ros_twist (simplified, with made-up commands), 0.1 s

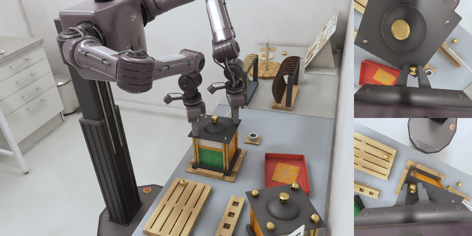R 387 -60 186, 0 0 -100, -46 89 0, 21. L 509 58 186, 0 0 -100, -45 89 0, 21. Base. Camera 805 -986 882, -40 75 -53, 91 40 -11

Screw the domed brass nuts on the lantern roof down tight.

right_twist: {linear: {x: 0.000, y: 0.000, z: 0.000}, angular: {x: 0.00, y: 0.00, z: 0.00}}
right_gripper: {position: 0.035}
left_twist: {linear: {x: 0.000, y: 0.000, z: 0.000}, angular: {x: 0.00, y: 0.00, z: 0.00}}
left_gripper: {position: 0.034}
cmd_vel: {linear: {x: 0.000, y: 0.000}, angular: {z: 0.00}}
